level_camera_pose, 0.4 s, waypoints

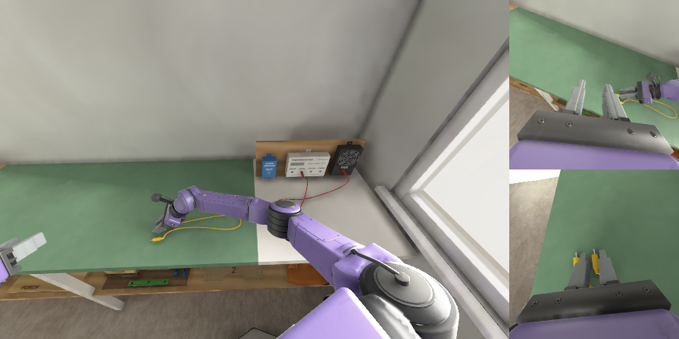R -379 625 368, -73 67 -13, -18 0 98, 21. L -508 377 181, -25 52 82, 95 0 30, 34. Base. Head -29 41. Camera 658, 0 66 75, 100 0 0
R405656342427567487482500598021 L373594295475552582595500530034 B500500500 E500500

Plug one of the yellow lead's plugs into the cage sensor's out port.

R405659342427567487482500598021 E501500
